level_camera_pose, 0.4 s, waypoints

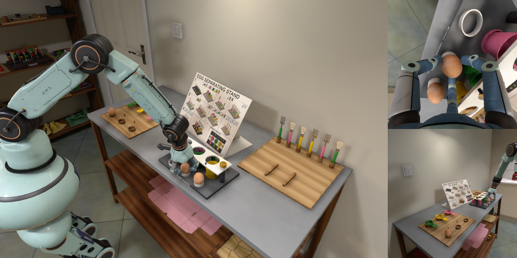R -54 724 796, 8 97 25, 73 -23 64, 41, tips 0 -30 147, 24 14 147, -24 14 147. Base. Camera 1596, -1 55 83, 100 2 0
R486681449508597525573477564041t500500500i500500500m500500500 B500500500

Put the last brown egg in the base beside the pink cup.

R486681449508596526573476565052t500497500i505503500m495503500
